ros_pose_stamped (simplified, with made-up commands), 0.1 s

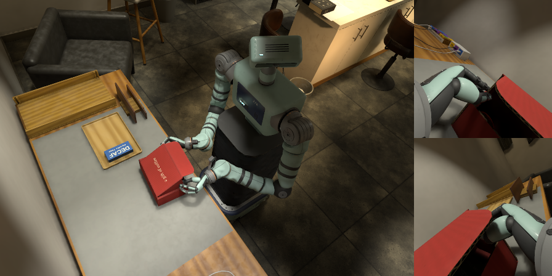R 510 -95 97, 98 16 -15, 18 -98 8, 0, tips 13 32 103, 18 43 105, 2 42 106. L 519 104 97, 80 -60 -10, -60 -80 -4, 2, tips 11 -30 105, 18 -44 106, 1 -45 107. Base. Camera 820 570 1210, -39 -45 -81, -83 56 9
right_pose: {position: {x: 0.5096, y: -0.0953, z: 0.0969}, orientation: {x: -0.751, y: -0.092, z: -0.653, w: 0.029}}
right_gripper: {position: 0.0000}
right_thumb: {thumb_x: 0.0133, thumb_y: 0.0320, thumb_z: 0.1034}
right_index: {index_x: 0.0178, index_y: 0.0432, index_z: 0.1050}
right_middle: {middle_x: 0.0023, middle_y: 0.0419, middle_z: 0.1056}
left_pose: {position: {x: 0.5189, y: 0.1042, z: 0.0966}, orientation: {x: 0.698, y: -0.249, z: 0.641, w: 0.198}}
left_gripper: {position: 0.0016}
left_thumb: {thumb_x: 0.0110, thumb_y: -0.0305, thumb_z: 0.1048}
left_index: {index_x: 0.0179, index_y: -0.0442, index_z: 0.1061}
left_middle: {middle_x: 0.0005, middle_y: -0.0451, middle_z: 0.1068}
base: {forward: 0.0000, left: 0.0000, turn_left: 0.000}

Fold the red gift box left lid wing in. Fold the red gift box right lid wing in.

right_pose: {position: {x: 0.5112, y: -0.0936, z: 0.0930}, orientation: {x: -0.754, y: -0.097, z: -0.648, w: 0.031}}
right_thumb: {thumb_x: 0.0138, thumb_y: 0.0547, thumb_z: 0.0924}
right_index: {index_x: 0.0164, index_y: 0.0258, index_z: 0.0958}
right_middle: {middle_x: 0.0041, middle_y: 0.0344, middle_z: 0.1018}
left_pose: {position: {x: 0.5184, y: 0.1003, z: 0.0941}, orientation: {x: 0.698, y: -0.257, z: 0.635, w: 0.208}}
left_gripper: {position: 0.0000}
left_thumb: {thumb_x: 0.0180, thumb_y: -0.0585, thumb_z: 0.0908}
left_index: {index_x: 0.0155, index_y: -0.0241, index_z: 0.0967}
left_middle: {middle_x: 0.0043, middle_y: -0.0328, middle_z: 0.1005}
